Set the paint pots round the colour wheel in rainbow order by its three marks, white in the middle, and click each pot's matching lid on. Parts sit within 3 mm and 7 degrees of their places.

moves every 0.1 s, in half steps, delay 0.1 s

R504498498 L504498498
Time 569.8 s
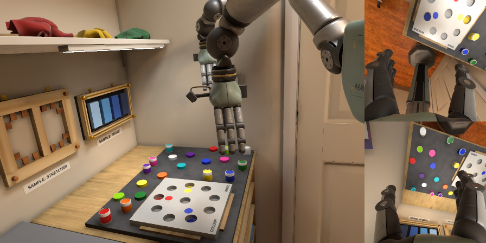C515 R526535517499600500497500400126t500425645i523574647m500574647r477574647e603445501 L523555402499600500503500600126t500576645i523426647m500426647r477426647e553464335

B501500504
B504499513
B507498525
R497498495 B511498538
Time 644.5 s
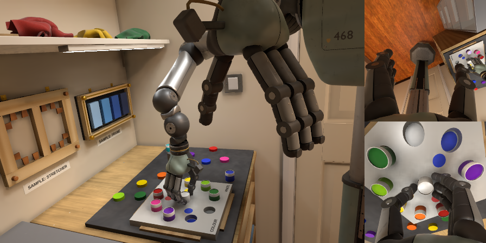C515 R491609427500600499426500433035t500474645i523522646m500527647r477523646e511500489 L517522323500600500441500580126t500576645i523426647m500426647r477426647e581432288

R501472511t500490500i500512500m500510500r500512500
R500462525t500490500i500511500m500510500r500511500
R495462557m500506500
R490470585502502499500m500502500
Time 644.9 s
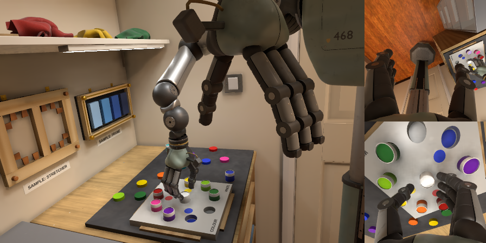C515 R490603431500600499426499433055t500464645i523535647m500537647r477535646e512490493 L517522323500600500441500580126t500576645i523426647m500426647r477426647e581432288

R489482602
R488492604500502500500m500499500
R485496606498504501500
R485498606
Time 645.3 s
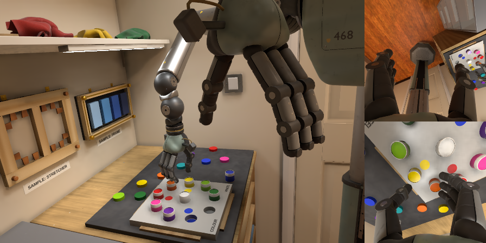C515 R487600454500600500424500435059t500461645i523537646m500538647r477537646e515469495 L517522323500600500441500580126t500576645i523426647m500426647r477426647e581432288

R487498605500502500500
R488498607500502500500
R488500607500504500500
R488500607
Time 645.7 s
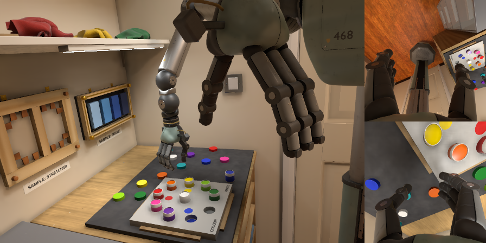C515 R483600478500600500423500436058t500461645i523537646m500538647r477537646e517461495 L517522323500600500440500580126t500576645i523426647m500426647r477426647e581432288

R488498607501502502500
R486498608501502502500
R487498605500504500500
R488500604
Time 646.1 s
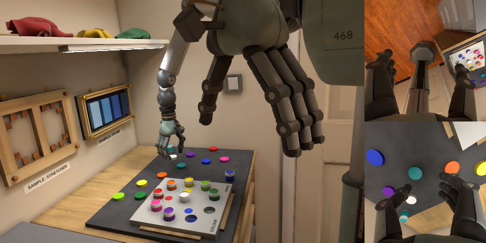C515 R480600502500600500422500438058t500461645i523537646m500538647r477537646e517461495 L517522323500600500441500580126t500576645i523426647m500426647r477426647e581432288

R488498607500502500500
R488498607501504502500
R488498607
R488500604500502500500
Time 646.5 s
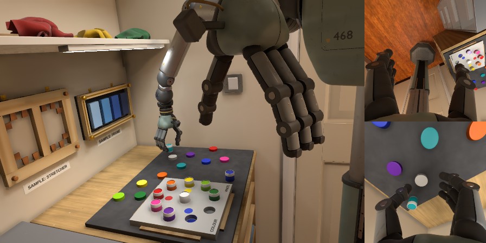C515 R476600526500600500420500439058t500461645i523537646m500538647r477537646e517468497 L517522323500600500441500580126t500576645i523426647m500426647r477426647e581432288

R487502598500502500500
R489506581501502502500
R494508556
R499510532
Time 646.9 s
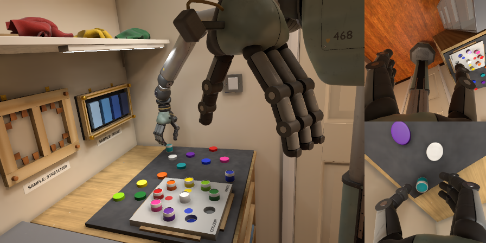C515 R473602545500600499420500440058t500461645i523537646m500538647r477537646e517481497 L517522323500600500441500580126t500576645i523426647m500426647r477426647e581432288

R502506512
R504500503
hold
hold
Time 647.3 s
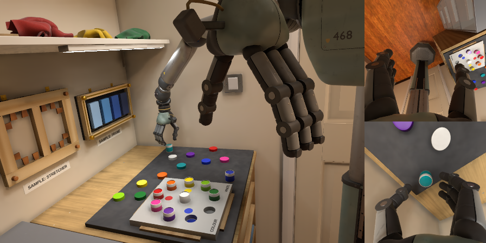C515 R473603548500600500420500440058t500461645i523537646m500538647r477537646e517483497 L517522323500600500441500580126t500576645i523426647m500426647r477426647e581432288

hold
hold
hold
R504496500
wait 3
R505510497t500504500i500497500m500496500r500497500
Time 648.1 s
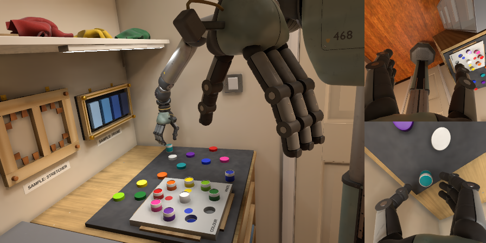C515 R473603548500600500420500440058t500461645i523537646m500538647r477537646e517483497 L517522323500600500441500580126t500576645i523426647m500426647r477426647e581432288

R506522494t500507500i500493500m500493500r500493500
R504526495t500510500i500490500m500490500r500490500
R504522498t500512500i500488500m500489500r500489500
R504516498t500502499i500499500m500499499r500499500
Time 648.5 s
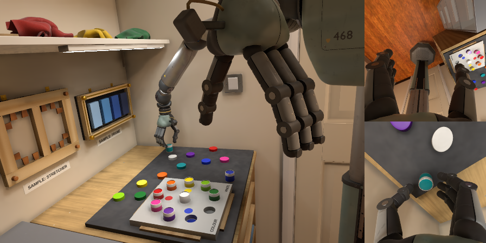C515 R473608547500600500420500440044t500468646i523530647m500530647r477530647e517489497 L517522323500600500441500580126t500576645i523426647m500426647r477426647e581432288

R504508498t500507498i500497499m500496499r500497499
R504502498t500503500i500498500m500497500r500498500
R504500500t500505500i500495500m500496500r500495500
R504500500m500496500
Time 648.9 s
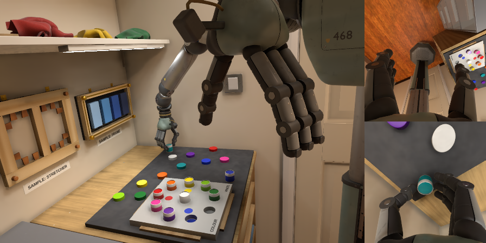C515 R473610547500600500420500440033t500474645i523525646m500525646r477526646e517491497 L517522323500600500441500580126t500576645i523426647m500426647r477426647e581432288

Ri500499500m500499500r500499500
Rt500507498i500498499m500496499r500498499
Rt500511497i500496499m500494499r500496499
R504492498
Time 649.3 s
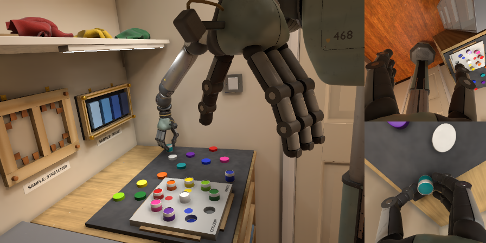C515 R473610547500600500420500440030t500477645i523522646m500524646r477523646e517491497 L517522323500600500441500580126t500576645i523426647m500426647r477426647e581432288

R505484497i500496499m500492498r500496499
R507470492t500506498i500498500m500492498r500498500
R510456481t500504499
R517450452500494500500t500502500i500501501m500493499r500501501
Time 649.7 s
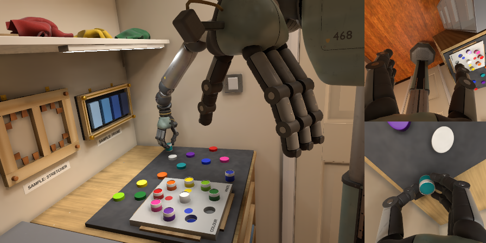C515 R474606546500600500420500440029t500479644i523518645m500526647r477519645e517482497 L516522323500600500441500580126t500576645i523426647m500426647r477426647e581432288

R524456423500488500500t500501500i500502501r500502501
R528470405500480500500t500501500m500494499r500502501
R530484400499474498500t500501500m500495499
R531492399499474498500t500501500i500502500r500502500
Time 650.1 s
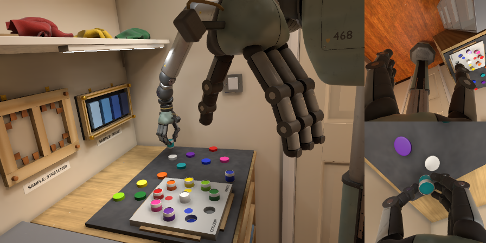C515 R478599529500600501427500432030t500478645i523520646m500526647r477520646e517464496 L517522323500600500441500580126t500576645i523426647m500426647r477426647e581432288

R530496397498472501500t500501500
R530496400498472501500m500496499
R531496394499472498500t500501499
R531494399499474498500r500501500
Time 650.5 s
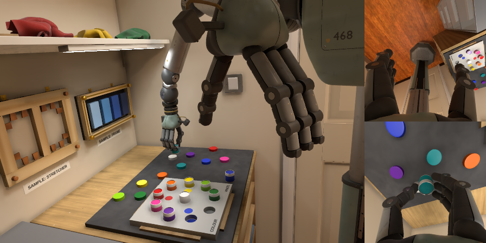C515 R484598506500600500443500418030t500477645i523522646m500525647r477522646e517456494 L517522323500600500441500580126t500576645i523426647m500426647r477426647e581432288

R530494397498474501500
R530496400498474501500
R530498397499472498500t500503499i500499500m500495499r500499500
R529496398499472498500t500504499m500494499r500498500
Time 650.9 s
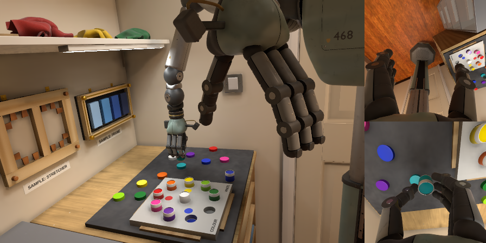C515 R490598483500600500461500408030t500476645i523522646m500525647r477523646e516454492 L517522323500600500441500580126t500576645i523426647m500426647r477426647e581432288

R530496400500472500500t500505499
R530496397500472500500i500499500
R531496399500474500500t500504499m500495499
R530496397498474501500t500502500m500496499r500501500
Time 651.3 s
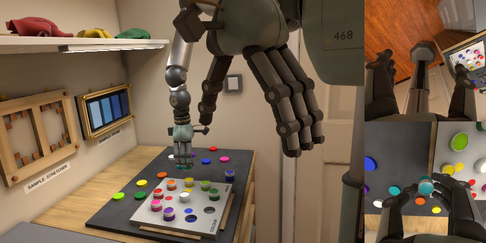C515 R496597461500600500482500402029t500477645i523521646m500525647r477521646e515460493 L517522323500600500441500580126t500576645i523426647m500426647r477426647e581432288

R530496395498472501500t500501500i500501500
R530496400500472500500
R530496400500474500500
R530496397500474500500i500501500m500497499r500501500
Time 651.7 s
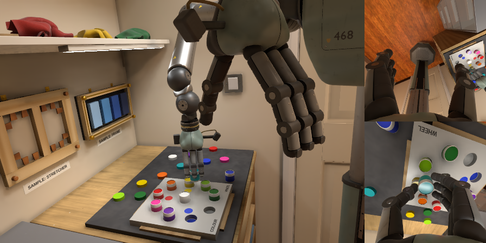C515 R502597438500600500503500400030t500477645i523521646m500525647r477522646e513480494 L517522323500600500441500580126t500576645i523426647m500426647r477426647e581432288

R529498398500474500500
R525504411500478500500t500501499e487634448
R522510424503484501500e476598438
R515514448503490501500m500496499e479560450
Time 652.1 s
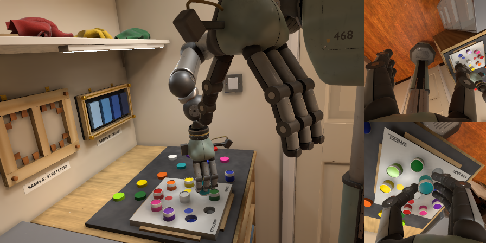C515 R507597417500600499520499402030t500476645i523522646m500525647r477522646e510508485 L517522323500600500441500580126t500576645i523426647m500426647r477426647e581432288

R511514474500496500500t500504499i500499500m500495499r500499500e491528475
R508510493t500506499i500498500m500494499r500498500e497510490
hold
R503498501
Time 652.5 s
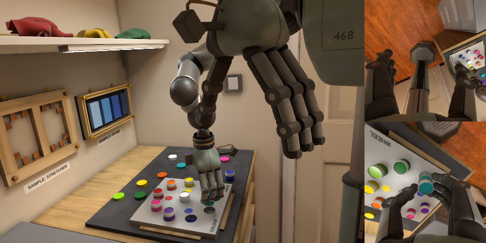C515 R509600411500600500523500403029t500477645i523521646m500525647r477521646e509512482 L517522323500600500440500580126t500576645i523426647m500426647r477426647e581432288

Rt500503499m500495498
Rt500502500i500501500
Rt500501500m500495499r500501500
Rm500496499
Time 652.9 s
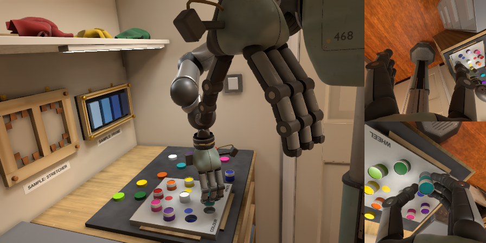C515 R509600411500600500523500403030t500477645i523520646m500525647r477521646e509512482 L517522323500600500441500580126t500576645i523426647m500426647r477426647e581432288

R504500503492500498500i500501500e502472517
R505504504484500495500t500501499r500501500
R503512505478500494500
R502518504478500494500m500497499
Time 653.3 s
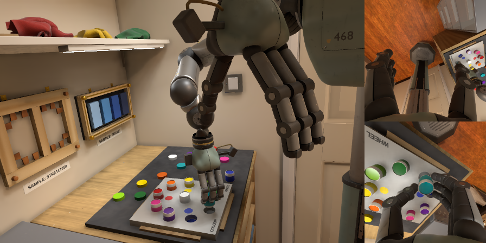C515 R509601412503600492523491403030t500476645i523521646m500525647r477522646e511503488 L517522323500600500441500580126t500576645i523426647m500426647r477426647e581432288

R500516504481500494500t500503499m500496499
R498514505484500495500t500505499i500499500m500495499r500499500
R499508507t500506499r500498500
R501504506504502503500
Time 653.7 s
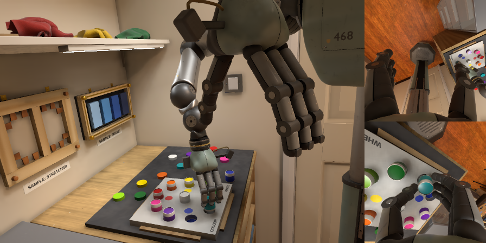C515 R509605413507598479522478405030t500477645i523521646m500524647r477522646e512497492 L517522323500600500441500580126t500576645i523426647m500426647r477426647e581432288

R504506500516502505500t500504499r500499500
R507508492524500507500t500502499m500495499e486570462
R503512489525500509500m500496499r500501500
R501512490523500508500t500501500i500501500
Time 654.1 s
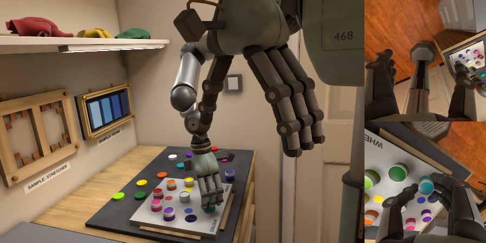C515 R509607413503600491522491403030t500477645i523520646m500525647r477520646e510508485 L517522323500600500441500580126t500576645i523426647m500426647r477426647e581432288

R503508494515498506500r500502500
hold
hold
hold
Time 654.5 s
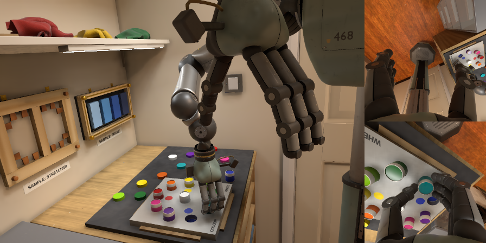C515 R509609412500600500523500403030t500476645i523521646m500525647r477522646e509514481 L517522323500600500440500580126t500576645i523426647m500426647r477426647e581432288

Rm500497499
R502496499t500501500m500499500
Rt500499500m500501500
Ri500501500r500501500
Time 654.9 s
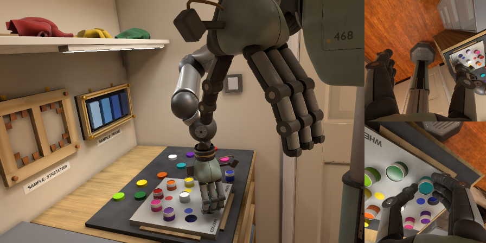C515 R509609412500600500523500403031t500476645i523521646m500525647r477522646e509514481 L517522323500600500441500580126t500576645i523426647m500426647r477426647e581432288

R504498500t500499500i500502500m500501500
R504496500t500498500i500502500m500501500r500502500
R503492501t500496500i500504500m500503500r500504500
R504486503t500493500i500507500m500506500r500507500
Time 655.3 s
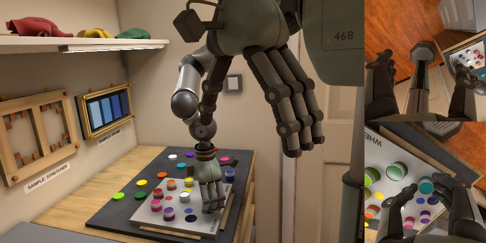C515 R509608412500600500523500403034t500474645i523523646m500526647r477524646e509513481 L517522323500600500441500580126t500576645i523426647m500426647r477426647e581432288

R507474508t500491499i500510500m500509499r500510500
R512466518t500489499i500511500m500510499r500511500
R524466544i500509500
R537472569m500503500
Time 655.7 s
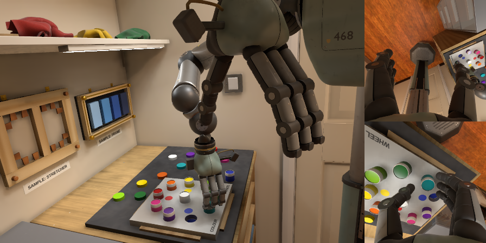C515 R510603415500600500523500403053t500465645i523534646m500536646r477534647e510506486 L517522323500600500441500580126t500576645i523426647m500426647r477426647e581432288

R546484580t500497500
R549492585
R548498588500498500500
R547502586
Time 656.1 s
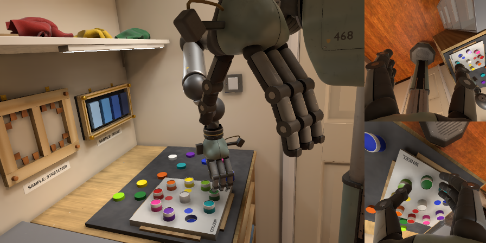C515 R520600433499600500523500403058t500461645i523537646m500537646r477537646e514482495 L517522323500600500441500580126t500576645i523426647m500426647r477426647e581432288

R547502586499498498500
R546502584
R540504574
R532508562
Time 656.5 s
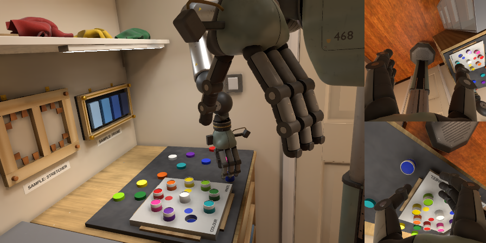C515 R530601452501600501525500403058t500461645i523537646m500537647r477537646e515465495 L517522323500600500440500580126t500576645i523426647m500426647r477426647e581432288

R523510542
R513510520
R508506507
hold
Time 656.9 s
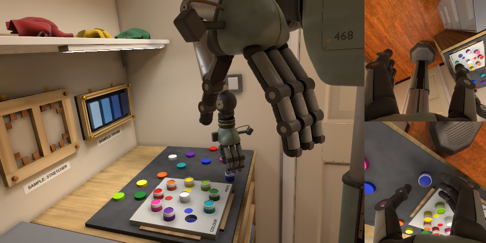C515 R534603461500600500525500403058t500461645i523537646m500537647r477537646e516464495 L517522323500600500441500580126t500576645i523426647m500426647r477426647e581432288

hold
hold
hold
R503500501
R503502501t500502500i500498500m500498500r500498500
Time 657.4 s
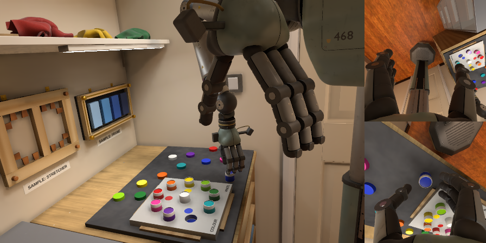C515 R534603460500600500525500403058t500461645i523537646m500537647r477537646e516464495 L517522323500600500441500580126t500576645i523426647m500426647r477426647e581432288

R502512499t500505500i500495500m500495500r500495500
R501522497t500509500i500492500m500492500r500492500
R501526497t500511500i500489500m500489500r500489500
R502524499t500512500i500488500m500488500r500489500
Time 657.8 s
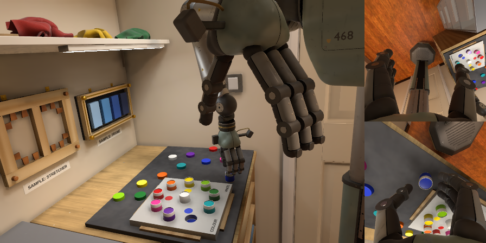C515 R533607460500600500525500403048t500466645i523532647m500532647r477532647e515469495 L517522323500600500441500580126t500576645i523426647m500426647r477426647e581432288

R504518500t500503500i500498500m500498500r500498500
R504510500i500499500m500499500r500499500
R502504499t500502500i500498500m500498500r500498500
R502502499i500498500m500498500r500498500
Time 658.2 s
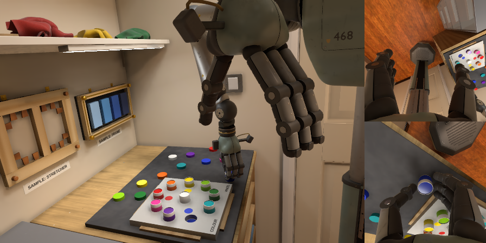C515 R533611460500600500525500403036t500472645i523526647m500526647r477526647e515472496 L517522323500600500441500580126t500576645i523426647m500426647r477426647e581432288

Rt500508498i500496499m500496499r500497499
Rt500502500i500498500m500498500r500498500
Rt500502500i500499500r500499500
Rt500506499i500497500m500495499r500497500
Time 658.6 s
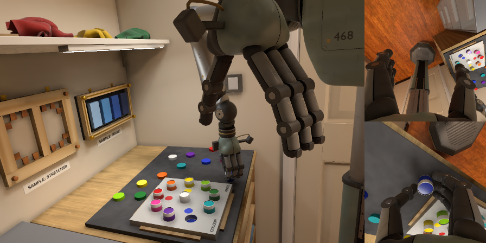C515 R533611460500600500525500403031t500475645i523523646m500524647r477523646e515472496 L517522323500600500441500580126t500576645i523426647m500426647r477426647e581432288

R504494500t500511497i500495499m500493498r500495499
R504486498
R499470494r500496499
R491456484t500505499m500492499r500499500
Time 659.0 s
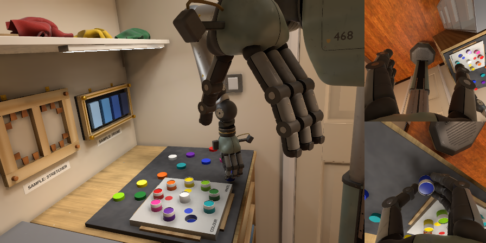C515 R533609460500600500525500403028t500479644i523518646m500525647r477519646e515469496 L517522323500600500441500580126t500576645i523426647m500426647r477426647e581432288

R475452459500498500500t500502500i500501501m500493499
R460454435t500501500m500493499r500502501
R447464419500498500500t500501500i500502501m500494499
R442476413t500500499m500495499r500502501
